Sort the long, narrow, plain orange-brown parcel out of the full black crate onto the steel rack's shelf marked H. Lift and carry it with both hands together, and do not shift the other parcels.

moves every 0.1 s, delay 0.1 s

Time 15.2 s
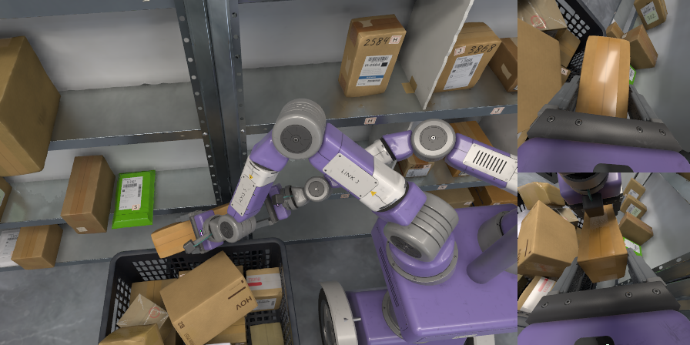C554 R485731378410543491467446577077e604671393 L445735364431570521470447580081e519630368

R532472526485505498500 L531468531487505498500
R533470525486506497500 L532468530488506497500
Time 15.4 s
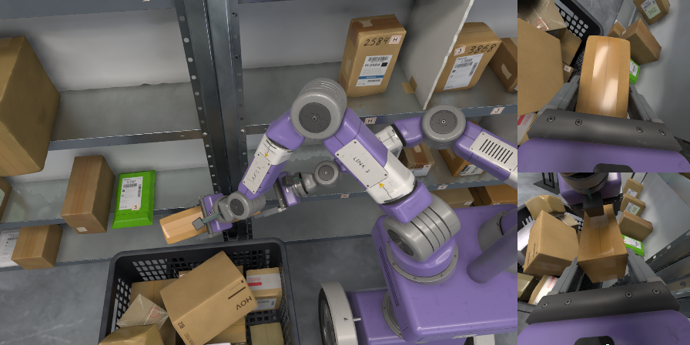C554 R492725384410542489469455584076e611668401 L451729371433573515472457586081e529622373

R534469523486506497500 L532468530489506497500
R535467521488506497500 L533467528490507497500
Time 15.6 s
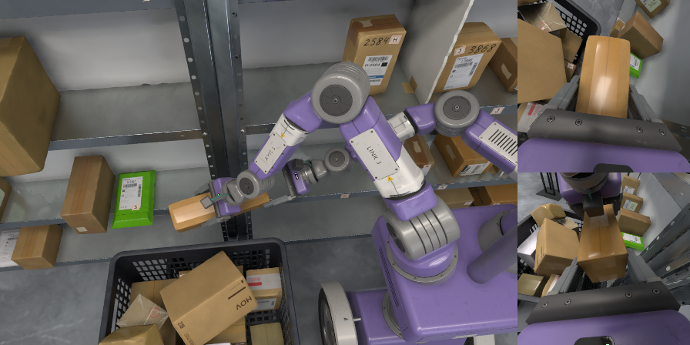C554 R499719389410543488471464589076e618661406 L458722377435575510475466591081e539616377

R536466520488507497500 L534466528491507497500
R537465518489506498500 L535466526492507498500
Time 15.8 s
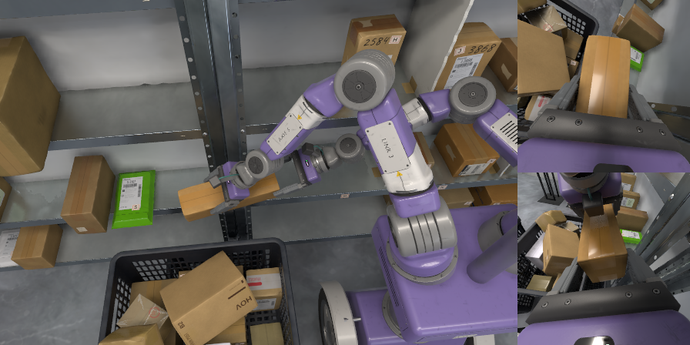C554 R506712393411544488474473593076e626654410 L465715383437577506478475594081e549611378

R538466517490506498500 L537467524493506498500
R539466516491505499500 L538467522494506499500
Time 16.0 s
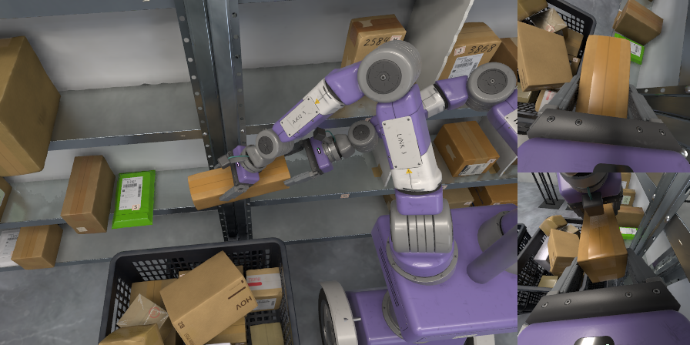C554 R514705397411545489478480595076e634646411 L472708388439579503482482597081e559607378

R540466514492505499500 L538467521494506499500
R541467513492505500500 L540467519495506500500
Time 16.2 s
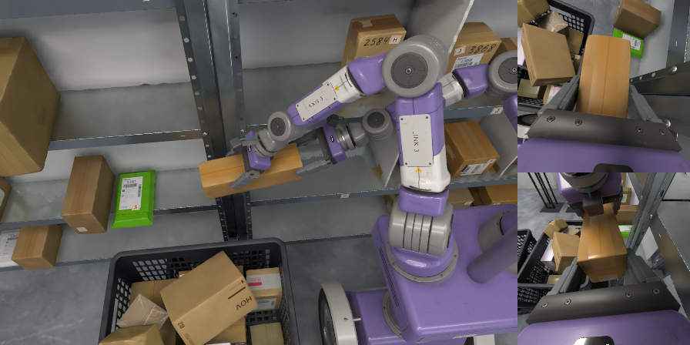C554 R522698400412546490481485597076e642639412 L480701393440580501485487598081e569603377

R541468512493504501500 L540467518496505500500
R542469512494504501500 L541468518497505501500
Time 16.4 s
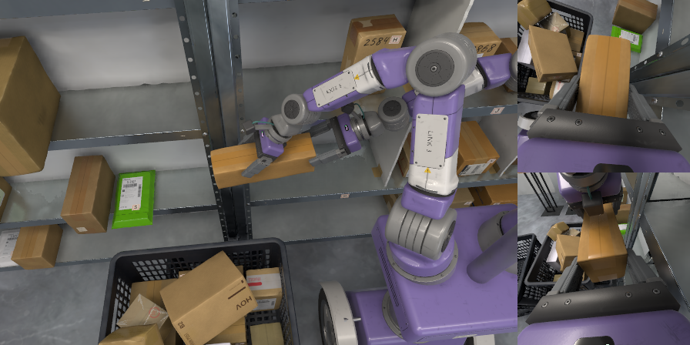C554 R531691403412546491485490598076e651632411 L489694397441580499488492599081e578600373

R542469512495505501500 L541469518497505501500e541495483
R542470512495505502500 L541469519498506502500e539498483
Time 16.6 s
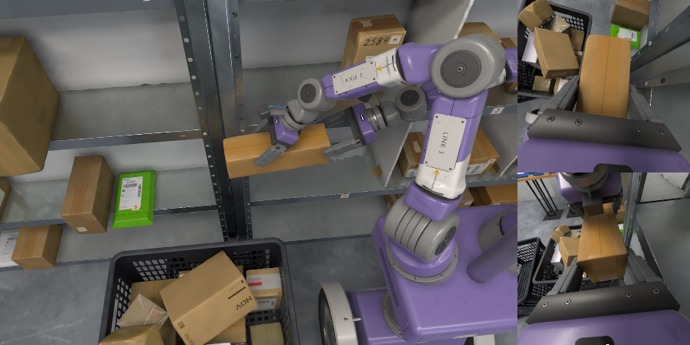C554 R540684405411545492487493599076e661628410 L498687400440580498491495599081e587599369

R541472513496506503500 L540470521499506502500
R539475516497507503500 L538472527499508502500
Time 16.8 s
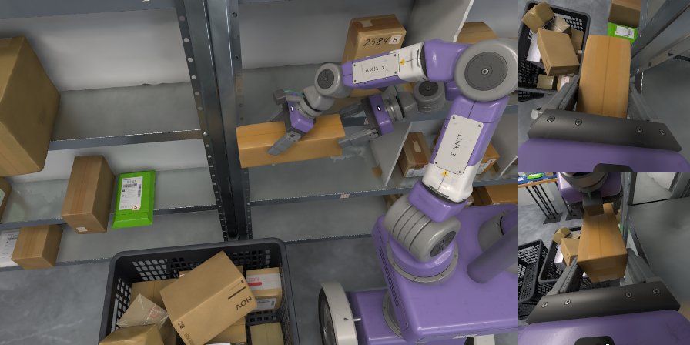C554 R549678408411544494491496600076e671623407 L506680404440580498494498600081e595598366

R534478519497510503500 L534476533500510502500
R524485524498513503500 L524483543500514502500
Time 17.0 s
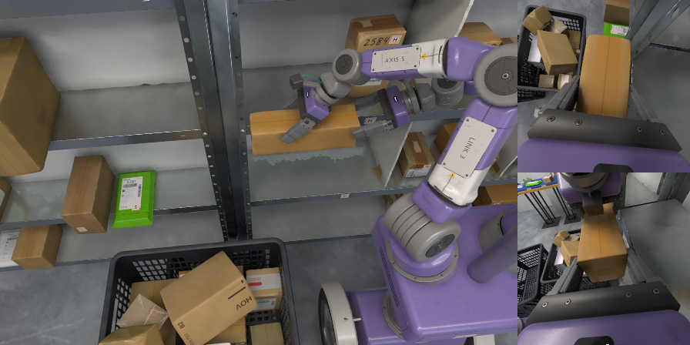C554 R559671412409542499498497600076e684620402 L516673411438578501501500600081e603598361

R512492527498516502500 L514490551501517502500
R498499529498518502500 L502498556501519502500e485503517
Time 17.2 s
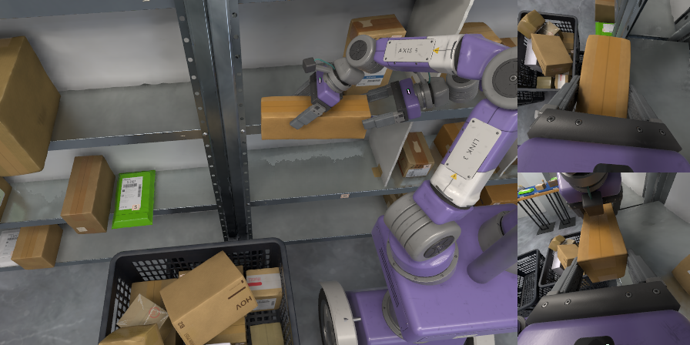C554 R563669416409541506505498600076e686619401 L521670418437578505508500600081e603598362

R488504530499519502500e480497503 L494504557501520501500e478505523
R481507529499518501500e469498506 L488507556501519501500
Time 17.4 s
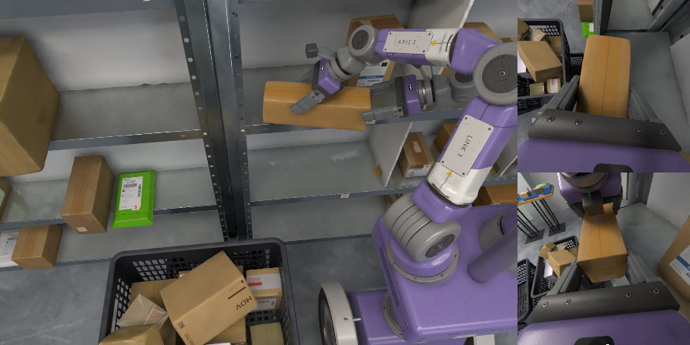C554 R564669422410540517518499598076e686619400 L521669429437577513521501598081e600599365

R477507528499517501500e465501507 L485508552502518500500
R476507524500516501500 L485507546502517500500
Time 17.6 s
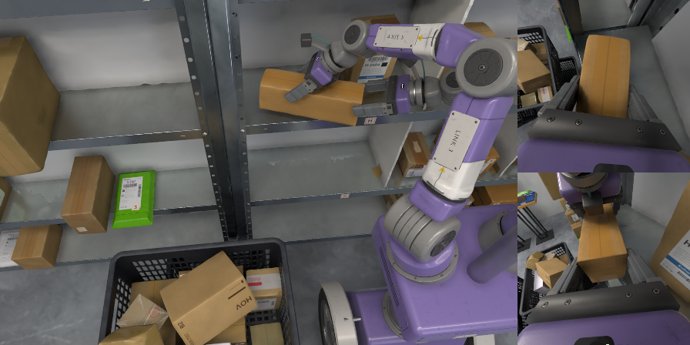C554 R560671428413540529531499595076e679617401 L519671441439577521534501594081e595600371

R477506521500514501500 L486506540502515500500
R480504518499512501500 L488504533501513500500
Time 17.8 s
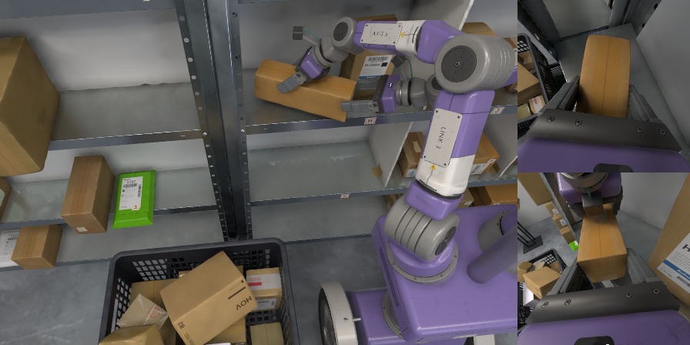C554 R555672433417540540543499590076e671618402 L516673451442577529545501589081e588602375

R482503515499510501500 L490503528501511500500
R485503513500508502500 L492503523502509500500
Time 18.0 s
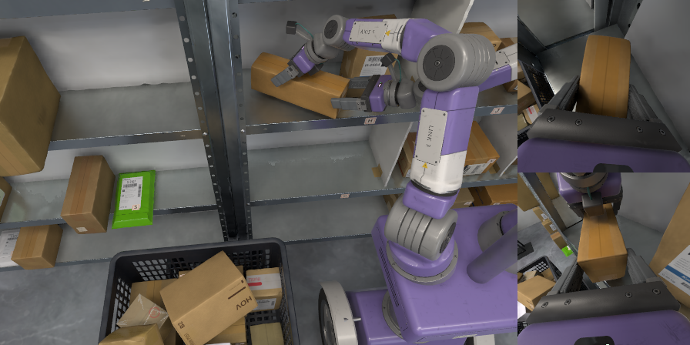C554 R550673437421540547551499586076e664618403 L513674459445577534553501585081e582603378

R487503510500507501500 L493503518502508500500
R491506507499505501500 L495507513
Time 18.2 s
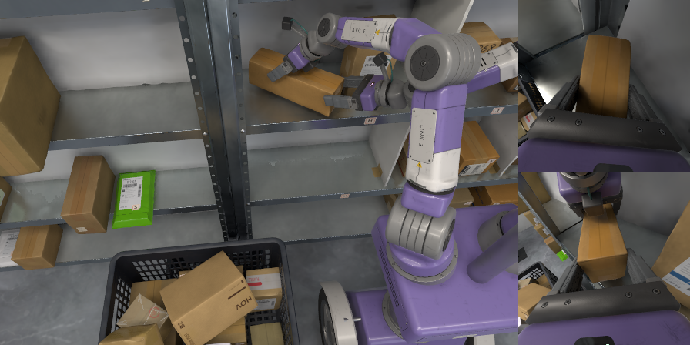C554 R547674440424539552556499583076e660620404 L512674464447576537559501581081e578605381

R494509505 L496510507501503499500
R497511503 L498511504
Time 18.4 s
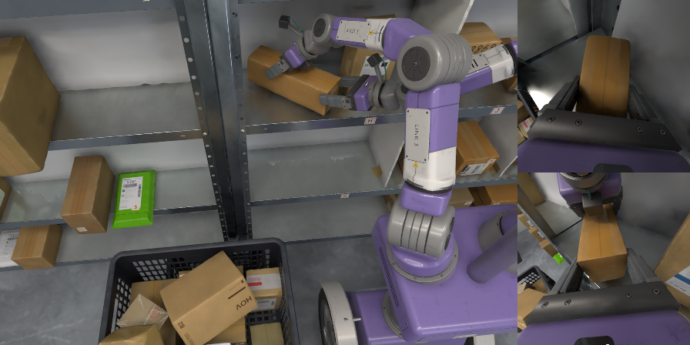C554 R545675441427540555560499580076e656621404 L511676467449576540562501578081e576606382

R499509501 L499510501
R499505499 L500506499
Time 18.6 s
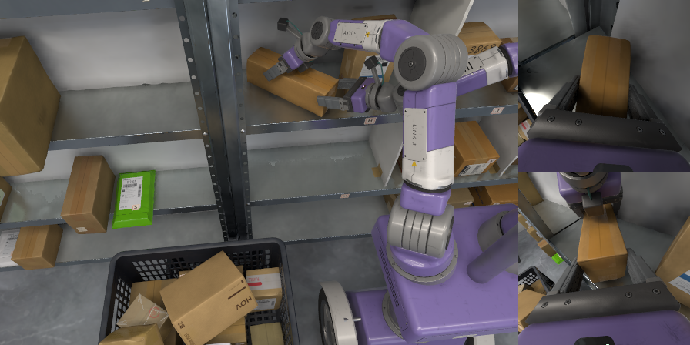C554 R544678442427539555560499580076e655623405 L510678468449576540562501578081e575607384

R499501499
hold
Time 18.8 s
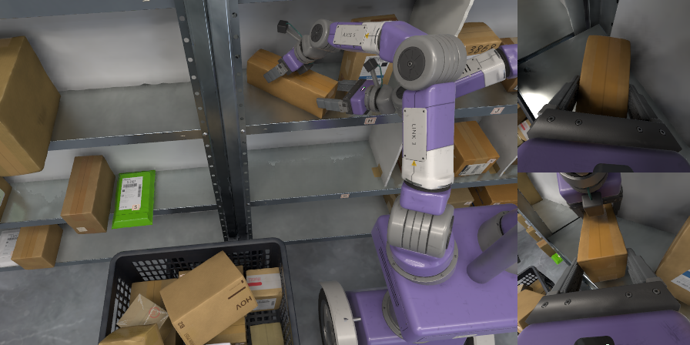C554 R544679442427540555560499580076e655624406 L510679468449576540562501578081e575608384

hold
R500500500500500501518 L500502500500501499513
hold
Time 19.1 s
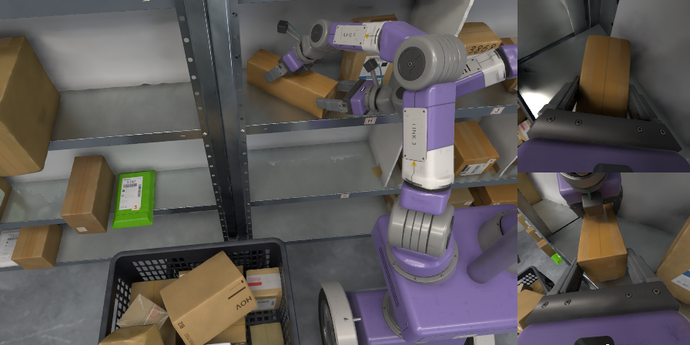C554 R544679442427539555560499580076e655624406 L510679468449576540563501578081e575608384

hold
L499501500
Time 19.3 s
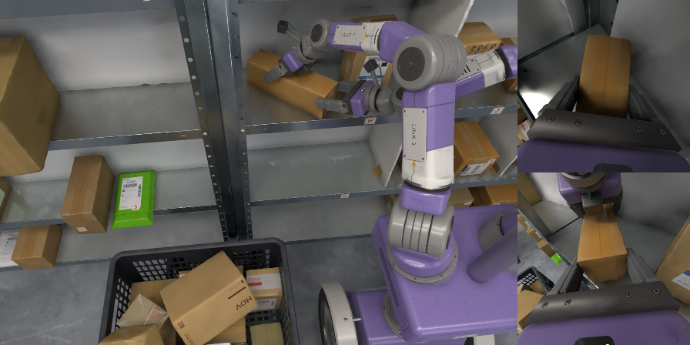C554 R544680442427539556560499580077e655624406 L510680468449576540563501578081e575608384

hold
L499500499501500500500
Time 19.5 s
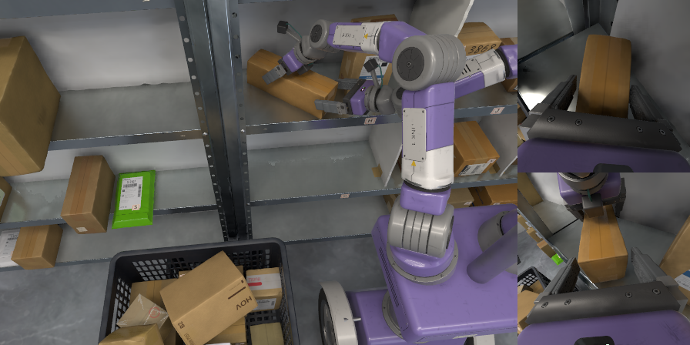C554 R544679442427539556560499580094e655624406 L510680468450577540563501578094e575608384

R503500497 L505498496
R509499493 L513494491
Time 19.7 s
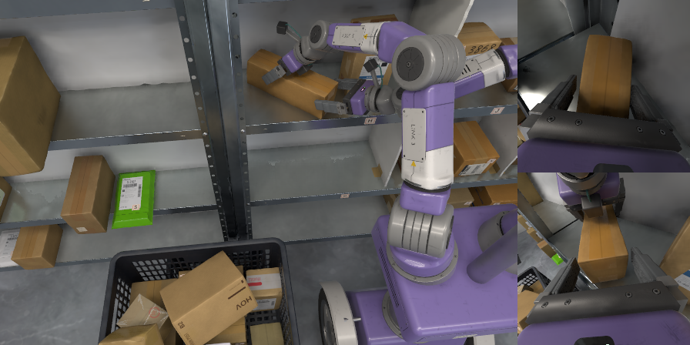C554 R544679442426539556560500580094e655624407 L510680468450576540563500578094e575608384

R516497488 L522490484
R521496484 L530487478
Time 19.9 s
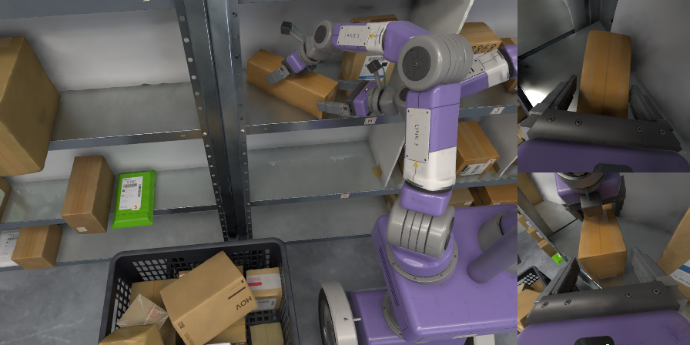C554 R547679440427539556560500580094e657623406 L514678465450576541563500578094e576606382

R525496481499500499500 L535486474e528483472
R529496479498500497500 L537485472e529485469
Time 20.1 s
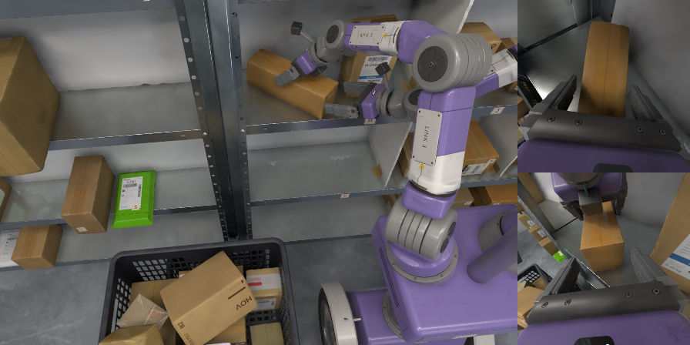C554 R552678437427539556560500580094e660621405 L521675460450576541563500578094e581602377

R531496479496500495500 L535483470e526486465
R532496479495500493500 L532482467
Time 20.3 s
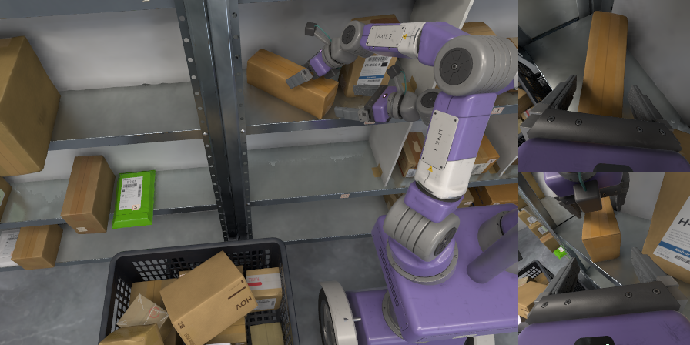C554 R558677432427542555560499580094e665617402 L529672454450576541563500578094e587599370

R531495481494500493500 L525481464
R530495482494500493500 L517479460
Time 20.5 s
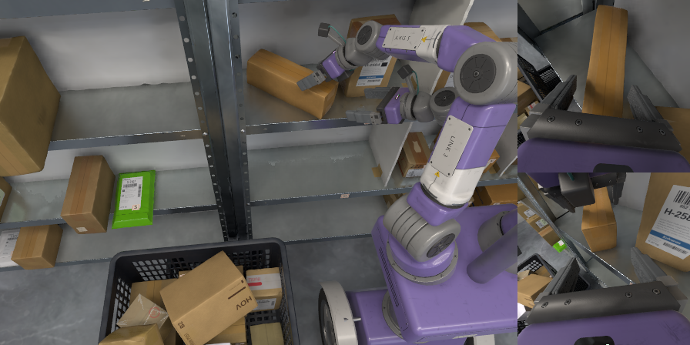C554 R565676428430548553560500580094e670612396 L535668447450576541563500577094e592596362

R527495485495500493500 L510479460
R525495486496500494500 L506481463
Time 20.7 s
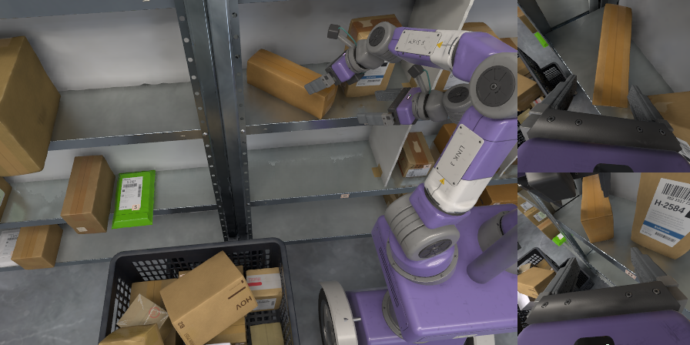C554 R571675424432553551560500580094e674606389 L538664438450576541563500577094e594593352

R522496488496500495500 L504484469e506497466
R519497490497500496500 L503486474
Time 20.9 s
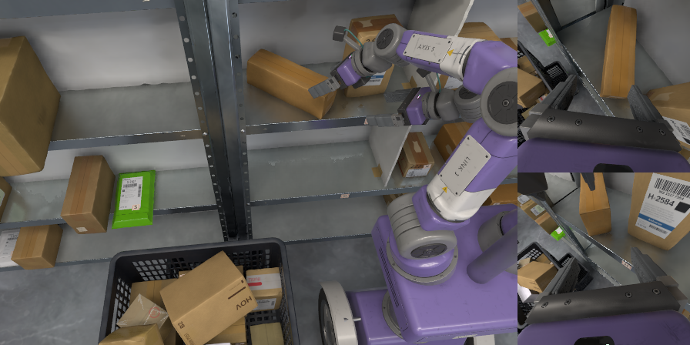C554 R577674421434557549560500580094e677602382 L539660431450576541563500577094e594592342

R513498493498500497500 L502489481
hold
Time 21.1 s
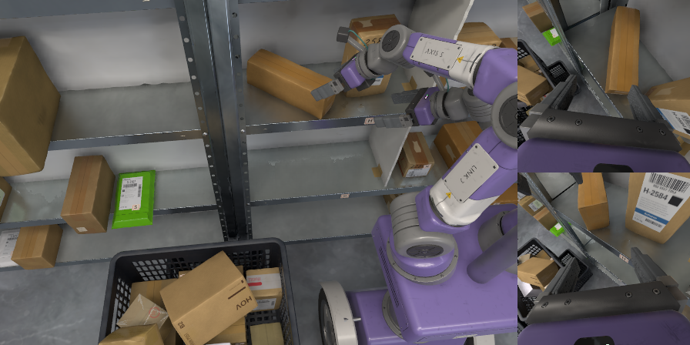C554 R580673419436560548560500580094e679599376 L540657426450576541563500577094e595592336

hold
hold
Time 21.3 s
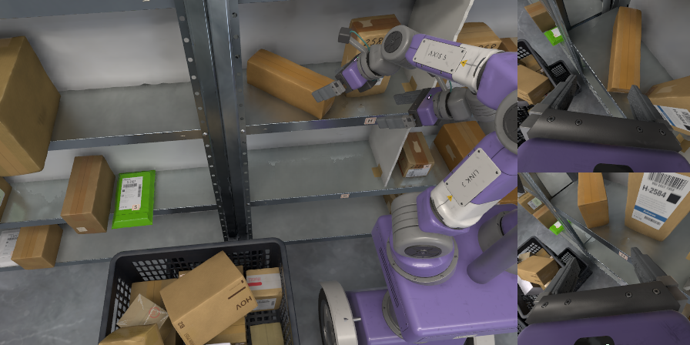C554 R581673418436561548560500580094e680598374 L540656424450576541563500578094e596592333

hold
hold
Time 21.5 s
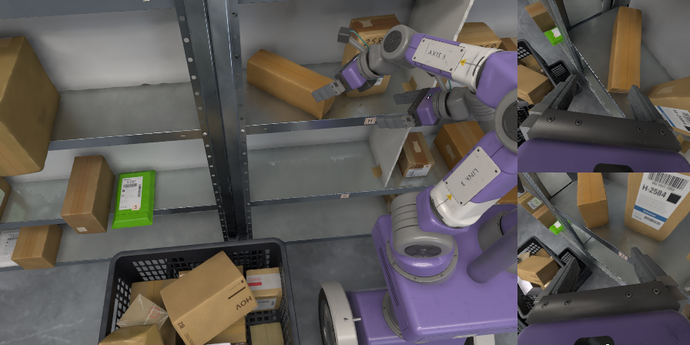C554 R581673419436561548560500580094e680598374 L540656425450576541563500578094e596592333

L500500500
hold
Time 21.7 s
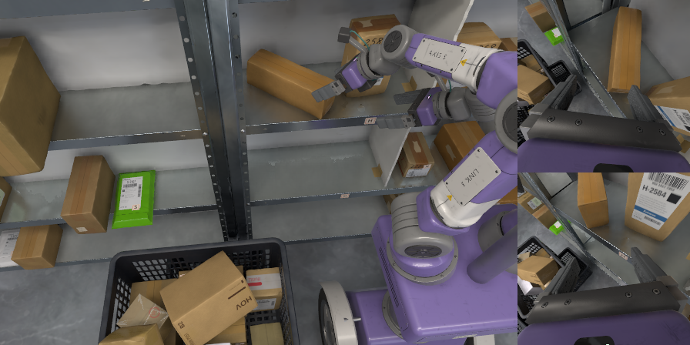C554 R581673419436561548560500580094e680598374 L540656424450576541563500578094e596592333

hold
hold
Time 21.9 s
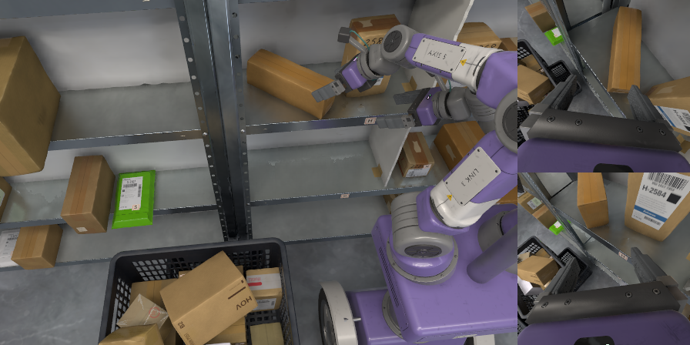C554 R581673419436561548560500580094e680598374 L540656425450576541563500578094e596592333

hold
hold
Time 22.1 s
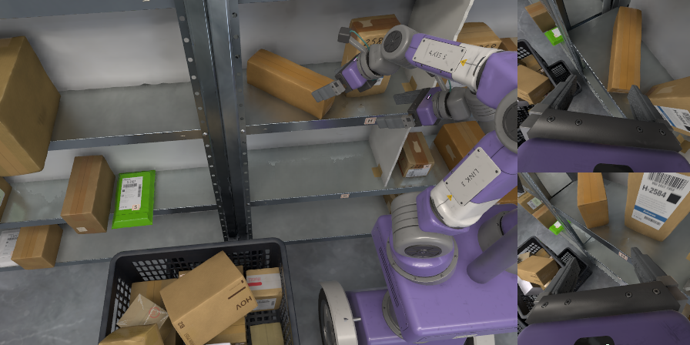C554 R581673419436561548560500580094e680598374 L540656424450576541563500578094e596592333

hold
hold
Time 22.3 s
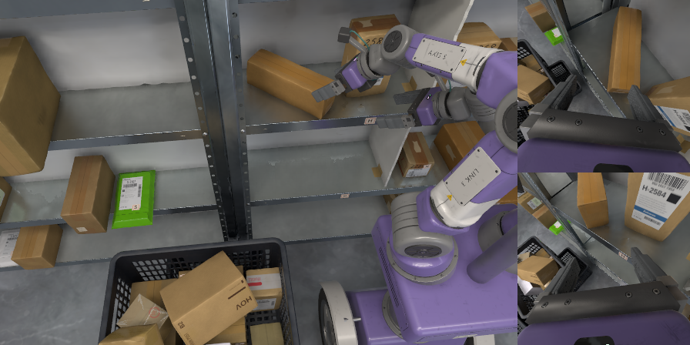C554 R581673419436561548560500580094e680598374 L540656424450576541563500578094e596592333

hold
hold
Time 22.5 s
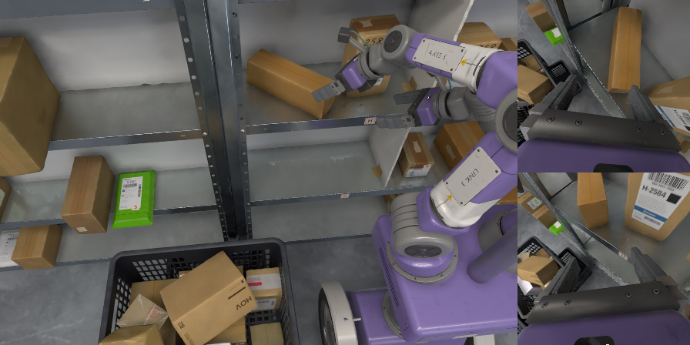C554 R581673419436561548560500580094e680598374 L540656424450576541563500578094e596592333

done
